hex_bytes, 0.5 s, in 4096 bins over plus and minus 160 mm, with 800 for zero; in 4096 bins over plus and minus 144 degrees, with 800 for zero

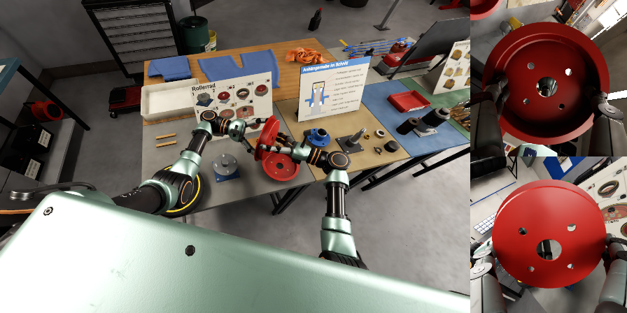R 130 530 387, -87 10 49, 46 55 70, 126, tips 0 -87 139, 12 86 139, -12 86 139. L 117 529 395, 94 2 -34, 23 -78 58, 121, tips 0 67 147, 12 -72 147, -12 -71 147. Base. Camera 797, 0 86 51, 100 0 0

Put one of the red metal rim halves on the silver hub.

8008017FC8008008000008008008008008008008008008008008008048008008000008008008008007F27F48007F37F77F25C88F5
